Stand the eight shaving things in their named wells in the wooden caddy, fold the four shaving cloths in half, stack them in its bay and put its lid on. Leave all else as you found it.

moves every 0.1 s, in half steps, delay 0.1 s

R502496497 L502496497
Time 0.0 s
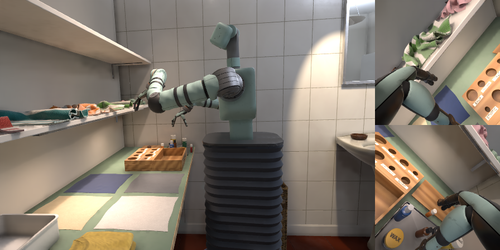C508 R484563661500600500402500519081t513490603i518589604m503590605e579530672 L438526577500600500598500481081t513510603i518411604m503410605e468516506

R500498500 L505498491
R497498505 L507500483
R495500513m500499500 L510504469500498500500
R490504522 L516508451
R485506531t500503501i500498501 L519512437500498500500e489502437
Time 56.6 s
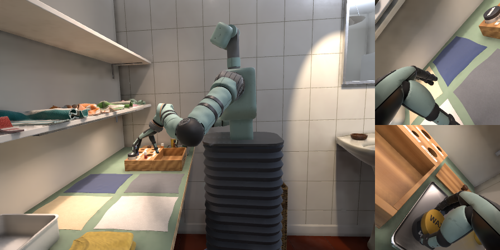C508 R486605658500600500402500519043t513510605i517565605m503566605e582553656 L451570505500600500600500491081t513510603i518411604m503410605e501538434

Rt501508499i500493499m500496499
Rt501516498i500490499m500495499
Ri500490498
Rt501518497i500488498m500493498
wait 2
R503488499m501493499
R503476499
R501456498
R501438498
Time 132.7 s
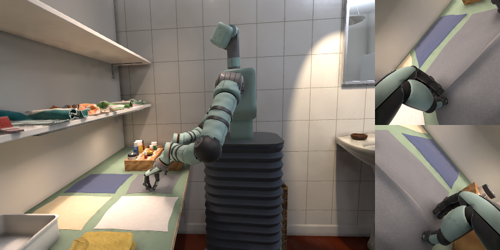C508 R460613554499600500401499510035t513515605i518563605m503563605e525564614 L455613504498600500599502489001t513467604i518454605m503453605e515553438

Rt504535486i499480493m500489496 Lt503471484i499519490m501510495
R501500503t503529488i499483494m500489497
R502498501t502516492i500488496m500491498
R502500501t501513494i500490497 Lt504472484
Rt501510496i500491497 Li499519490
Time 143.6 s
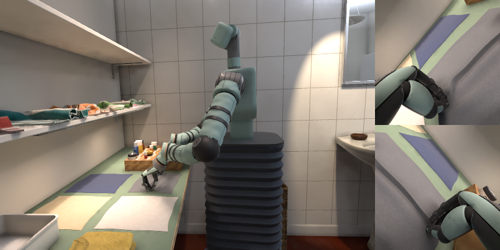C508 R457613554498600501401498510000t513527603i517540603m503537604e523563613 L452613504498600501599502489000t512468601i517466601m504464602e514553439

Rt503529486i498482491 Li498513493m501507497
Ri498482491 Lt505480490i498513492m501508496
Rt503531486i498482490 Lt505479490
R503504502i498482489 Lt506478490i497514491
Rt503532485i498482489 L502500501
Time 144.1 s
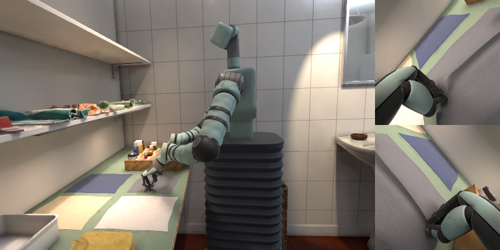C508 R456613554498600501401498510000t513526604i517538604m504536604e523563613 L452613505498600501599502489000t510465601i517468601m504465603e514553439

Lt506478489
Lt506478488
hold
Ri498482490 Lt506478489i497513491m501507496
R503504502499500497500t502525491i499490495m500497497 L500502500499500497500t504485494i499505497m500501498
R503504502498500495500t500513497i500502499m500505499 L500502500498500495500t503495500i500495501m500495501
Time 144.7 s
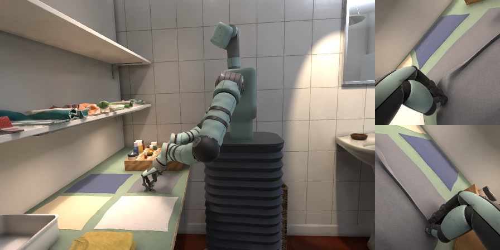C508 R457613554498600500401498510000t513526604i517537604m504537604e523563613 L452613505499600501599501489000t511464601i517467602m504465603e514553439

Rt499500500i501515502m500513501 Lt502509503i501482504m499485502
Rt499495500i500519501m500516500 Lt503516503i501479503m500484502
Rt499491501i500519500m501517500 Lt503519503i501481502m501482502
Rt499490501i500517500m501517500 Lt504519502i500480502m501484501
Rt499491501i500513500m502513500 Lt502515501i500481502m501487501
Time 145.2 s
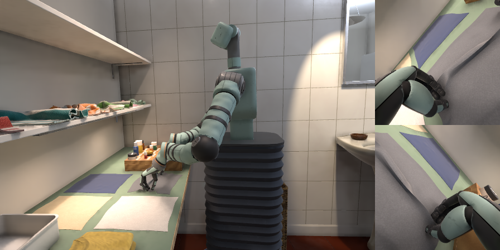C508 R457613554500600500401500511019t513525604i517557604m504557604e523563613 L452613505501600500599499489014t513476604i518451603m504447604e513553440

Ri500508500 Li500483502m501489501
Rt499500500i500504500m500504500 Lt501509501i500485502
R502502501t500515497i500491499m499495500 Lt500499501i500491502m500496501
Rt502526491i500481497m499489499 L500502500t500483497i500503500m499504500
Rt503531487i500478495m499487498 Lt501470491i500512497m499509498
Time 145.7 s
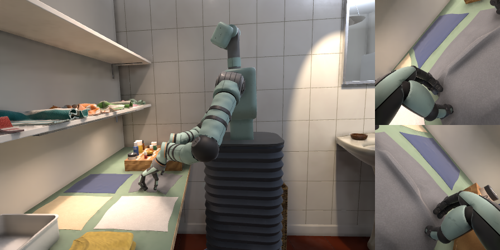C508 R457613554500600500401500511012t514534602i518557604m504560604e523563613 L452613505501600500599499489026t514480605i517444604m504439605e513553440

R500502500 Lt503465485i499518494m500512496
Rt501510495i499491497 Lt502477489m500509497
R504502500t500504499i499495499m500498500 Lt500494498i500507498m500504499
Rt500501501i499497500m500499501 L504500500t499524508i501487504m500491504
R502500501t499494502i500500501m500502501 L503502499t499527508i502482504m500487504
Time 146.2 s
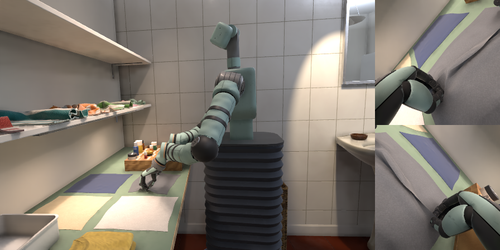C508 R457613554500600500401500510000t514541599i517552603m503554603e523563613 L452613505500600500599500489000t514457598i517451603m504451602e513553440

R502500501499500497500t499483504i500506501m500506501 Lt499524506i501479503
Rt499477504i500509501m500508501 Lt499517502i501479502m500492501
Rt499480503i500510501m500508501 Lt500512500i501480501m500494501
R499500502i501510502m500507502 L497504501i501481501m500495501
Rt499490501i501508502m500506502 L497502501t500506500
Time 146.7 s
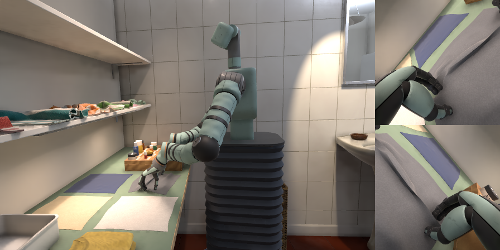C508 R457613554501600500401501510025t513522604i517559604m503560604e523563613 L453613505500600500599500489035t513486605i518438605m504438605e513553439

Rt499493501i501507501 Lt500499500
Rt499494500m500505501 Lt500496500
Rt500499500i500506500 Lt500495500i500494500
Rt500501500 Li500496500m500501500
Li499497501
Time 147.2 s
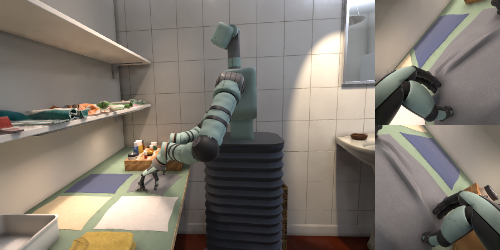C508 R457613554501600500401501510037t512514605i518564605m503563605e523563613 L452613505500600500599500489039t513485605i518431606m504435606e513553439

Rt500506499i500497500m500499500 Li499498501m499502500
Rt501512498i500492499m500497499 Li499499500m499502499
Rt501518496i499488498m500495499 L500502500i499500500
Rt501514497m500495499 Li500501500
Rt500506499i500493499m500497500 Lt500505500i500496500m501496500
Rt500496501i500501500m500501500 Li500495500
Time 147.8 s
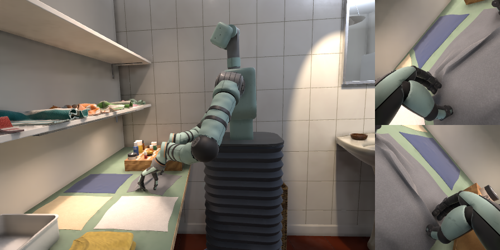C508 R457613554501600500401501511016t513529602i517557604m503559604e523563613 L452613505500600500599500489036t513484605i518433606m503437605e513553439

Rt499486503i500508501m500507501
Rt499482502i500512501m500509501 Li500495499
Rt499485502i500512502m500509502 L500504500
Rt500487501i501511501m500508501
Rt500491500i501510500m500507501 Lm500499500
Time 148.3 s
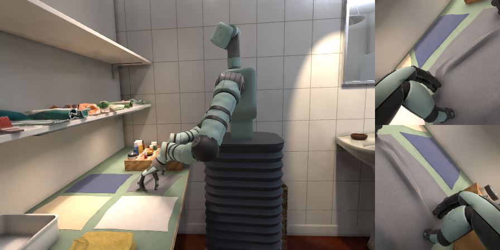C508 R457613554501600500401501510034t513517604i517562605m503564604e523563613 L452613505500600500599500489044t513489605i518432605m504433605e513553440

Rt500493500i501509500m500506501
Rt500495500m500505501 Li500497501
Rm500505501 L500504500
Rt500499500m500505501
Rt501508500i500497500m500500501 Li500497501
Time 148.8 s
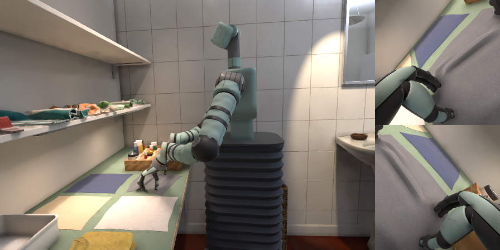C508 R457613554501600500401501511050t512507604i518571605m504568605e523563613 L452613505500600500599500489044t513489605i518432605m504433605e513553440

Rt501519498i499489499m500495499
Rt502529495i499482498m500491499
Rt502527493i499482497m500490498
Rt501513497i500489498m500492499 Li500497500
Rt499486503i501505501m500502501
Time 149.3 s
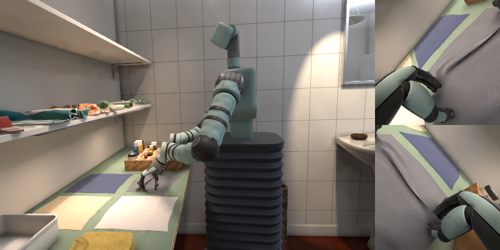C508 R457613554501600500401501511010t514534600i517554603m504559603e523563613 L452613505500600500599500489044t513489605i518433606m504433605e513553440

Rt498475505i501515502m500511502
Rm500513502
Rt499486501i500513501m500513502 L501504498
Rt499491501i500510501m500510502
Rt499493500
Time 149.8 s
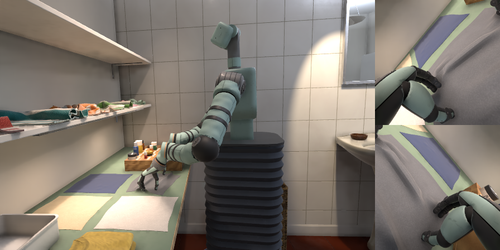C508 R457613554501600500401501510041t513513604i518566605m504567605e523563613 L452613505500600500599500489044t513489605i518432605m504432605e513553440

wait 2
Rt500501500
Rt501503500i500501500
Ri499500500 Li499498500
R499500502i500499500 L500502500
R499494502i500498500 L500498500
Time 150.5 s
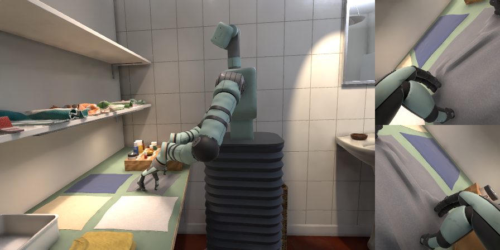C508 R457613554500600500401500510047t513510604i518571606m504569605e523563613 L452613505500600500599500489044t513489605i518432605m504432605e513553439

R499484502500500500500t500501500i500497500 L500490500
R500472500m500501500 L501480498
R511470497499502502500i500498500m500496499 L505472498i500501500
R527474492501506503500t500501500m500498499 L510468499499502502500t500499500m500501500
R536482488502508501500t500502500i500498500m500495499 L515476494499508502500t500497500
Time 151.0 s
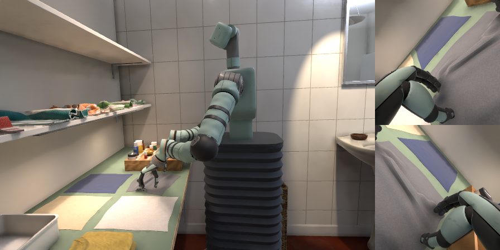C508 R458608553500600500401500512047t513511604i518568606m504572606e524564613 L452609504501600500599499489045t513489605i517431605m504432605e513552438

R537492486500510500500t500503500m500499500 L519486490500510500500t501491499i500505500m500503500
R538498485500512500500t500512499i500492499m500496500 L522494489502512501500t500499500i501503500m500502500
R540498486502512501500t500502500i500498500m500497500e526514482 L522498489501512503500t500493499i500505500m500503500
R540498486501510503500t500504500i500496500 L522498489499512502500t499502500i501501500m500501500
R540498486499510502500t500496500i500501500m500496500 L520498488500512500500i500501500
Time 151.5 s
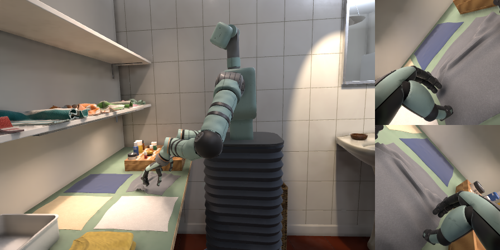C508 R469606549499600500402499522035t513518604i518563605m504567605e532569608 L457607501499600500598501479035t513483604i518435605m504435605e516548433

R537500486500510500500 L519500490500510500500
R535504487500508500500m500498500 L518504492500510500500
R524508493500506500500i500501500 L512510495
R513512498 L505512498500502500500
R504512500 L502510501
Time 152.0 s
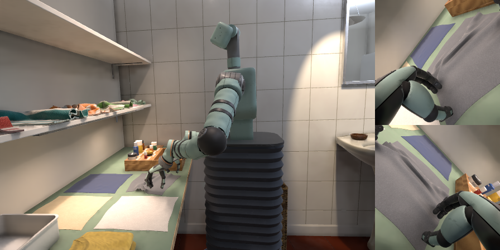C508 R477609546498600500404498529037t513514604i518564605m504564605e540572603 L461609499499600500596501471037t512485604i518436605m504436605e518544429

R502508501 L501504503
L502500501
L502498501
hold
R502498501
hold
R502500501 L502498501
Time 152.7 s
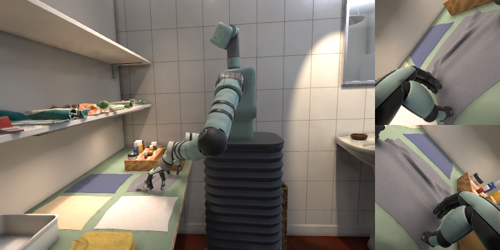C508 R477610546498600500404498529037t513514604i518564605m504564605e540572603 L461610499499600500596501471037t512485604i518436605m504436605e518545429

L502500501
R502502501 L503502502
R502504501 L503504504
R502506501 L503506504
R502508501 L503506504
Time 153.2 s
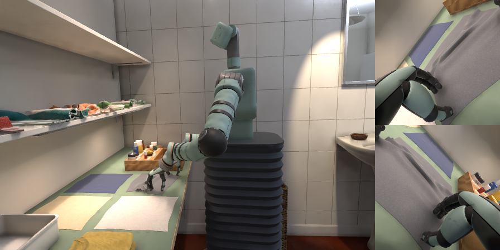C508 R477611546498600500404498529037t513514604i518564605m504564605e539572603 L461611499499600500596501471037t512485604i518436605m504436605e519546430

R502506501 L503506504
R502504501 L503504504
L503502502
R503500502
R502502501t500500501 L502500501
Lt501501501
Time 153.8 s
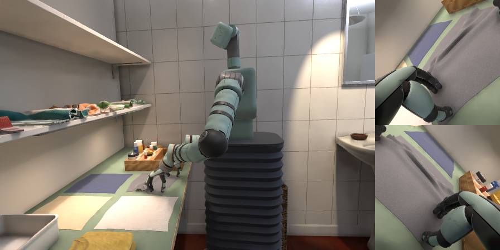C508 R477613546498600500404498529037t513514604i518564605m504564605e539572603 L461613499499600500596501471037t512485604i518436605m504435605e519547431

Rt500500501
hold
Lt502501500
Lt502501500
R502500501
hold
Rt500501500i500499500m500498500 L502502501t501499500i500502500m500501500
R501502503t501506499i500497500 Lt501493500i500504500m500502500
Rt501513497i500492499m500496499 L501500503t502483497i500511498m500505499
R498500503t502524494i500486497m500493498 L499500502t503472492i500517496m500509498
Rt503532488i499480494m500489497 L496502503t504468488i499520494m500512497
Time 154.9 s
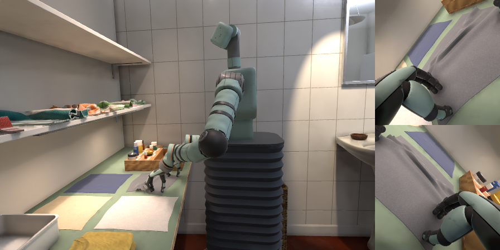C508 R477613545499600500404499529032t513517604i518561605m504563605e539572603 L462613499499600500596501471030t512482604i518440605m504437605e519547431

Rt503525490i499484495m500489497 Lt502478491
R499498502t501512496i500491498m500493499 L499498502t500494498i500506498m500506499
R499500502t501504500i500494499 L499500502t500498500i500505499m500502501
Rt500499502i500496500 Lt499502501i500503500m500500501
R499498502t499481507i500508503m500505503 Lt499504503i500501501m500499502
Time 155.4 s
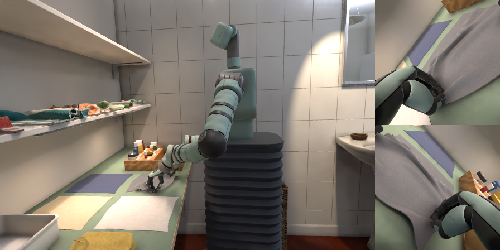C508 R476614546499600500404499529000t514542598i517548603m504551602e539571603 L460614500499600501596501471000t515462599i517450603m504448603e518547431

R498500503t499484506m500503503 L499502502t499505502
R498502503i501509503 Lt499504502
R498504503t499494502i501505502 L499502502t500501501i500501500m500500501
R498504503i501502501m500500501 L496502503t500496499i500504499m500501500
R498502503t499497501i500501501 Lt501491497i500506498m500502500
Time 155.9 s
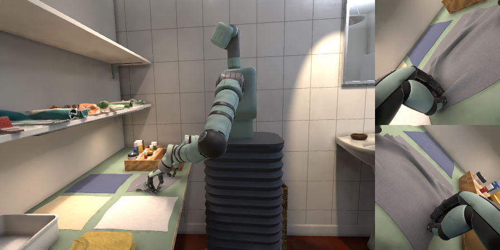C508 R475613546498600500404498529007t513531603i518551605m504552604e538571603 L460613500498600501596502471003t513466602i517452604m504450603e518547431

Rt500500501i500499500 Lt502482491i500512495m500505498
R496502503t501512496i499492497m500497499 L496502503t503476488i499515493m500507497
R495502504t503523490i499485494m500493497 L496502503t503477488i499515493
Rt504530484i499481491m500490495 L496502503t503477488i499515493m500506498
R496502503t503522487i499485493 L495502502t504477488i502516493
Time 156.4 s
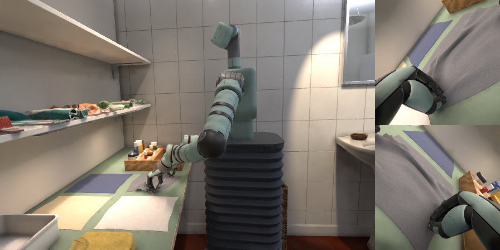C508 R475613546498600500404498529000t513538602i517545603m504548604e538571603 L460614500499600501596501471000t513464602i514453603m504453603e518547432

Rm500495498 L495500502m500506498
R502498501t501491504i500503502m500502503 L502498501t502476487i497516493
Rt501492506i498502503m500500503 L502498501m501507497
Lt502475487i497517492m501508497
Rt501496504i499499502m500498502 Lt504475486i500518491
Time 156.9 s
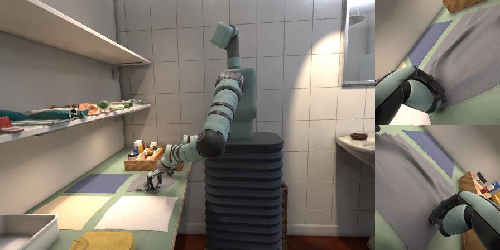C508 R474613546498600500404498529000t511540602i518543604m503545604e538571603 L459613500499600501596501471000t513464602i516454604m504454603e517547432

Rt502499502i500497500m500496501
Rt502501501i500496499m500495500 Lt503474485i499519491m500508496
Rt502504499m501498499
Rt504515493i498487494m501494496
Rt505528485i497479489m501489494
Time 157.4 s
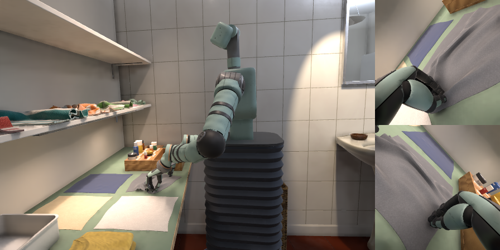C508 R474613546498600500404498529000t511541604i519543606m503543606e538571603 L459613500499600501596501471000t513464602i517454604m503454604e517547432

Rt506530482i496476487m501487493
Rt506528483i496479488 Lm501508496
Rm499488494 Li500519490
Rm500488494
Rt506528483
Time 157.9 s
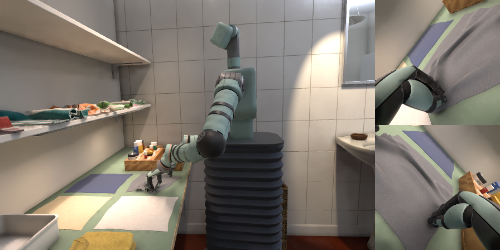C508 R474613546498600500404498529000t511544603i518539604m503542604e538571603 L459613500499600501596501471000t514464603i517454604m504455604e517547432

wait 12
L502500501
hold
hold
hold
hold
hold
hold
hold
hold
R502500501
R502498501t505524486i497483490m501491495
R502494501
R502492501t505523487i497483491
R502488501t504524486i497482490m499490495
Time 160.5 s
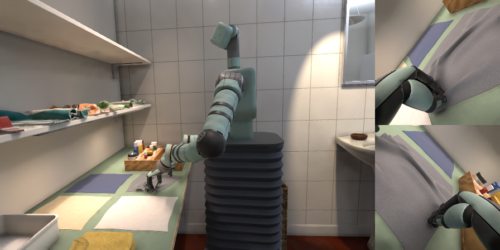C508 R474613546498600500404499529000t513544603i518539604m506542605e538571603 L459613500499600501596501471000t514464603i517453604m504454604e517547432

R502486501t504526485i496481490
R502486501t503518490i497487493m499493496
R503488499502500501500t501503497i499495498m500498499
R504490497503500504500t500487502i500507500m500507501
R506492497t499490502i501506501m499502501
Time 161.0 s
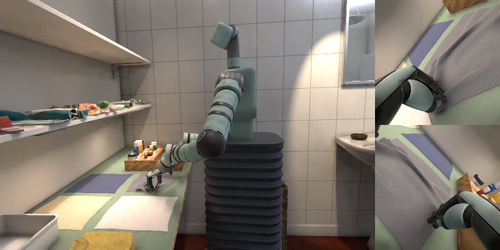C508 R474610546498600501404498529000t512544602i519540605m504541605e538571602 L459613500499600501596501471000t514464603i517453604m504454604e517547432

R506494497501500503500t499486502i501509501m499508501
R506496497501500503500t499488502i501507502m499505502
R507498499t499482502i502511502m499510501
R507500499t499487503i502508503m499505502
Rt500488501i501509501m500507500
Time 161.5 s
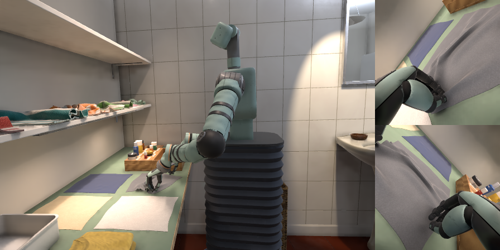C508 R476610545496600502404496529008t511530603i520550606m502550605e540572602 L459613500499600501596501471000t514464603i517453604m504454604e517547432

Rt500488500i499511500m501510500
Rt501484500i499515499m501513499
Rt501485500i499514499m501514500
Ri499509500
Rt501495501
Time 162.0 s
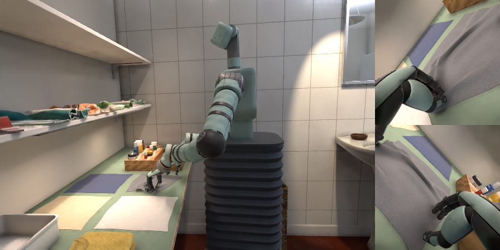C508 R476610545496600502404496529039t511514604i520565606m503564605e540572601 L459613500499600501596501471000t514464603i517453604m504454604e517547432

Ri499501500
Rt501500501i499500500
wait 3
R503498499
R503498499499502502500
R503498499
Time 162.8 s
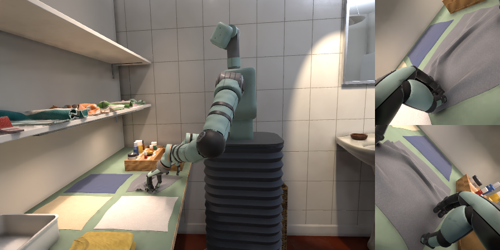C508 R476610545495600501405495529044t512511605i518568606m503567606e540572601 L459613500499600501596501471000t514464603i517453604m504454604e517547432

R504498497500504500500
R505498496500506500500
R505498496500506500500
R505498496500504500500e495498493
R505500496500504500500e490496497
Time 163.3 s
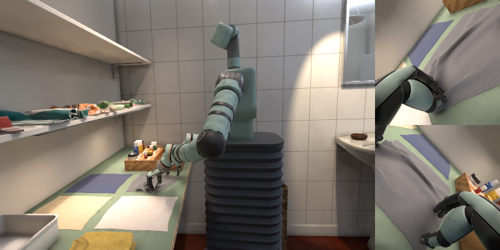C508 R477610543495600502406495534044t512511605i518568606m503567606e540572599 L459613500499600501596501471000t514464602i517453604m504454604e517547432

R505502496500506500500e491496495
R503502495500506500500e491496495
R502506497e489496499
R503508499e488498505
R502506501e487496507
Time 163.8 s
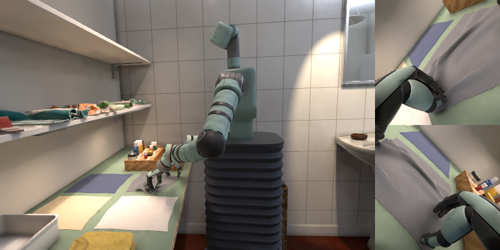C508 R477612542496600502407495537044t512511605i518568606m503567606e538571598 L459613500499600501596501471000t514464602i517453604m504454604e517547432

R501504503e490496506
R501502503e494498503
R501504503e496500503
Re497500501
Rt501501500
hold
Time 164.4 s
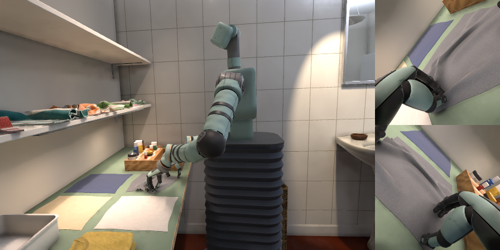C508 R477613542496600502407496537044t512511605i518568606m503567606e536570599 L459613500499600501596502471000t514464602i517453604m504454604e517547432

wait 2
R501502503
R501500503
Rt502501500
Rt501502500i500498500m500499500
Rt501509499i499494499m500497499
Rt501503500i499498500m500498500
Rt500502500m500499500
R498502503t500501500i500499500
R498500503t501506499i500495499m500498499
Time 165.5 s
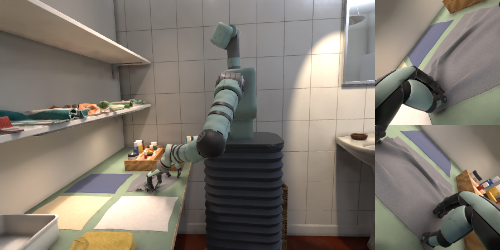C508 R477613542496600502407496537039t512513604i517565606m503565605e536570599 L459613500499600501596502471000t514464602i517454604m504454604e517547432

Rt500502500i500499500m500499500
Rt501505500i500497500m500498500
Rt500501500i500501500
R498502503t501507499i500495499m500498499
Rt501515497i500490498m500495499
Rt500503500i500499500m500499500
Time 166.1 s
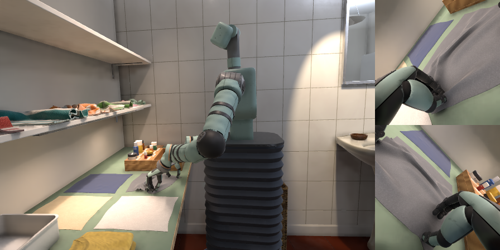C508 R477613542496600502407496537034t513515604i517560605m503563605e536570599 L459613500499600501596502471000t514464602i517454604m504454604e517547432

Rt501509499i500496499m500497500
R499498502t500498501i500502501m500501501
R501500503t500496502i500504501m500500501
R501502503
Rt499495501
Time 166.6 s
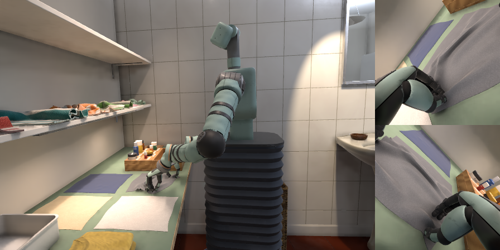C508 R477613542496600502407495537026t513521604i517558605m503561605e535570599 L459613500499600501596501471000t514464603i517454604m504454604e517547432

Rt499494501
hold
Rt499494501
Rt499493501
Rt499497501i500498500m500498500
R502502501
hold
R501502503t499497500
Rt500503499i500498499m500498499
Rt500501500i500498500m500498500
Rt500502500
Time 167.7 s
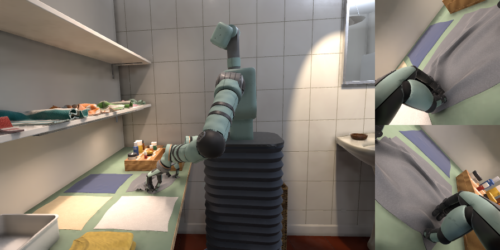C508 R476613542496600502407496537026t513520604i517558605m503558605e535570599 L459613500499600501596501471000t514464603i517454604m504454604e517547432

R501502503m500499500
hold
Rt500508498i500495499m500497499
R500504504t500503500i500498500m500498500
Rt500508498i500495499m500498499
R498502503t500499500i500499500m500499500
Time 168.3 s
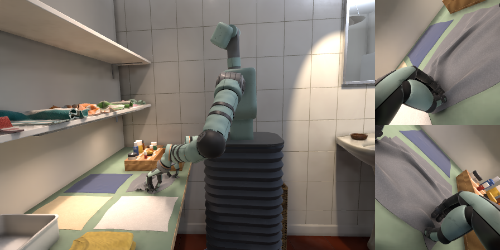C508 R476613542496600502407496537021t513522604i517554605m503555605e535570600 L459613500499600501596502471000t514464603i517454604m504454604e517547432

Rt500508498i500495499m500498499
Rt502519494i500489496m500494498
Rt503531487i500482492m500490496
Rt500497501i500504501m500500501
R502500501t499497501i500502501m500501501
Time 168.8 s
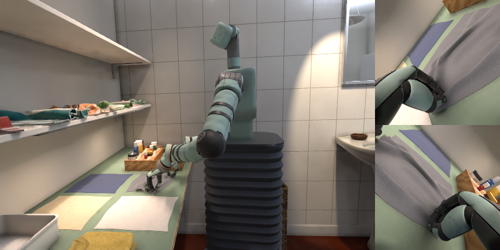C508 R476613543496600502407495537001t514534601i519546603m503550603e535570600 L459613500499600501596501471000t514464603i517454604m504454604e517547432

Rt500507498i498495499m500498500
R502500501t501510497i499492498m500497499
Rt500505499i499496499m500498500
R501502503t500501500i500498499m500499500
Rt500499501i500499500
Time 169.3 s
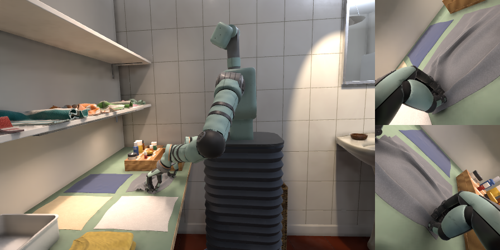C508 R476613543496600502407495537002t514534602i517547604m503550604e535570600 L459613500499600501596501471000t514464603i517454604m504454604e517547432

Rt500498501i500500501m500500501
Rt499497502i500501501m500501501
Rt499496502
hold
Rt499495501i500503500
R501502503t499494502i500504501m500502501
hold
Rt499498501i500500501m500501500
